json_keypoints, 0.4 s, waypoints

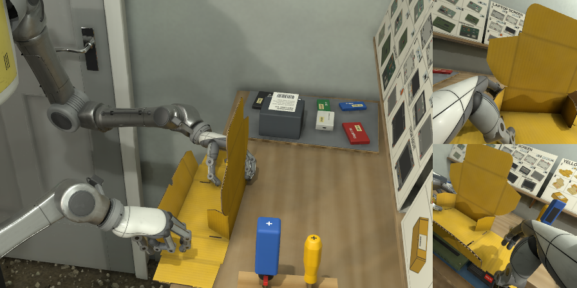R 529 -109 49, 20 25 -95, 96 12 24, 55, tips 13 15 134, 25 86 135, 7 86 135, -10 43 71. L 622 189 27, 29 -74 -61, -95 -14 -28, 63, tips 13 -14 131, 26 -94 136, 7 -93 135, -10 -44 71. Base. Camera 809 -995 880, -16 83 -53, 98 18 -1
{"right": {"points": [504.7, -139.5, 162.5, 493.3, -113.8, 40.1, 565.2, -104.9, 58.0], "thumb": [12.8, 15.5, 133.7], "index": [25.2, 86.4, 135.1], "middle": [6.9, 86.1, 135.1], "ring": [-10.4, 43.5, 71.3]}, "left": {"points": [587.6, 278.4, 100.0, 582.4, 183.7, 15.7, 661.3, 194.9, 39.1], "thumb": [12.9, -14.2, 130.9], "index": [25.6, -93.5, 135.6], "middle": [7.2, -93.4, 135.4], "ring": [-10.0, -44.2, 71.4]}, "base": [0.0, 0.0, 0.000]}

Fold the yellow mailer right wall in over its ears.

{"right": {"points": [396.5, -122.1, 139.0, 418.7, -102.0, 16.9, 484.6, -100.1, 52.1], "thumb": [12.4, 15.5, 133.7], "index": [25.2, 86.6, 135.1], "middle": [7.0, 87.1, 135.2], "ring": [-10.4, 43.5, 71.4]}, "left": {"points": [585.2, 276.5, 87.6, 574.3, 182.4, -0.2, 664.8, 194.0, 28.0], "thumb": [9.7, 2.7, 130.8], "index": [24.8, -85.0, 135.8], "middle": [7.2, -93.6, 135.4], "ring": [-11.0, -43.2, 71.4]}, "base": [0.0, -0.1, 0.000]}
